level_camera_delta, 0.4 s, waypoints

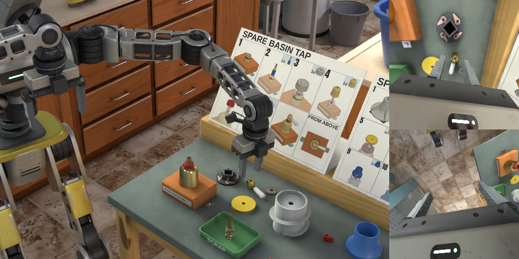R -313 711 1146, 0 100 0, 82 0 57, 110. L 152 988 1307, -5 100 6, 84 1 54, 42. Base. Camera 1052, 0 55 84, 100 0 0

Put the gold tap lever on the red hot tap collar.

R500500500 L505549500502500500500 B500500500
